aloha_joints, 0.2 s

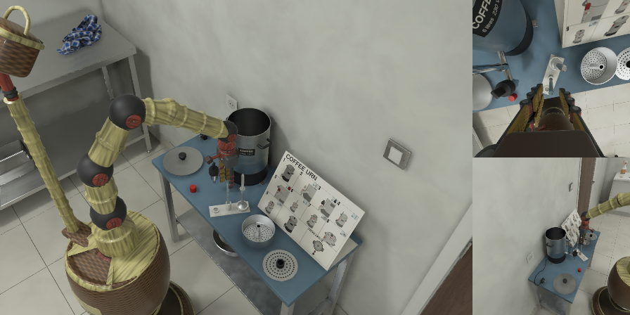R joints 25 1 27 102 0 49 0, 475 -210 199, 0 0 -100, -43 -91 1, 36. Torso joints 103. Base. Camera -473 -905 1557, 57 39 -72, 57 -82 0
[0.441, 0.021, 0.473, 1.786, -0.005, 0.859, 0.002, 0.27, 0.103, 0.000, 0.000, 0.000]

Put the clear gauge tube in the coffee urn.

[0.441, 0.023, 0.477, 1.788, -0.005, 0.849, 0.001, 0.21, 0.104, 0.000, 0.000, 0.000]
